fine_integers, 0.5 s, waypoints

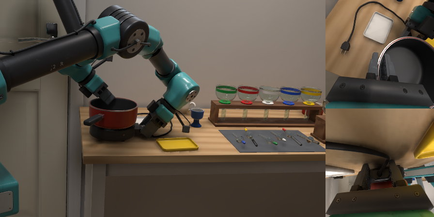R 668 21 21, -56 29 -77, -46 -89 0, 42. L 592 145 107, 70 -12 -70, -17 -98 0, 12. Camera -136 -1072 500, 60 75 -28, 79 -60 8
66840,2096,2132,-27340,6729,9776,4212,59165,14521,10684,28256,-2467,11897,1151

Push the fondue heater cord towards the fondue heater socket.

66999,1972,3132,-27396,6734,9667,5482,59166,14518,11484,28292,-2396,11821,2614
